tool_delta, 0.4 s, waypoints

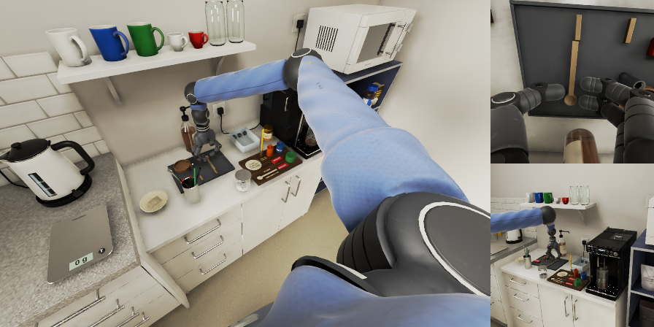R -199 696 771, 0 100 0, -84 0 -54, 21, tips 0 -22 159, 15 21 160, -15 21 160. Base. Head -34 44. Camera 741, 0 69 72, 100 0 0

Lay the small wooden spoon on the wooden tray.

R503500535500500502501t500500500i500500500m500500500 E500500
